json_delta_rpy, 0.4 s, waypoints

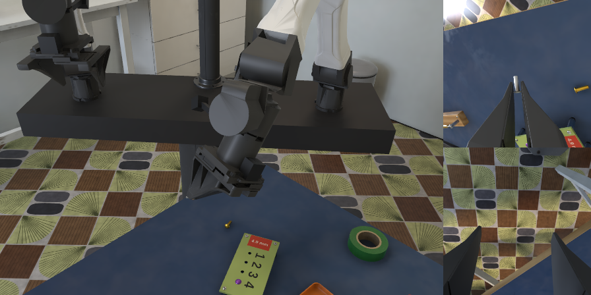R 261 -209 197, 3 2 -100, 1 100 2, 75. L 437 25 85, 28 -40 -88, -59 65 -48, 8. Camera 940 110 525, -82 -7 -57, -8 100 0

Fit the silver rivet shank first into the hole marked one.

{"right": {"rotation": {"roll": 0.0, "pitch": -0.1, "yaw": 0.1}}, "left": {"position": {"x": 18.3, "y": 30.3, "z": 2.6}, "rotation": {"roll": 12.1, "pitch": -17.6, "yaw": -18.5}, "grip": 0.07}}
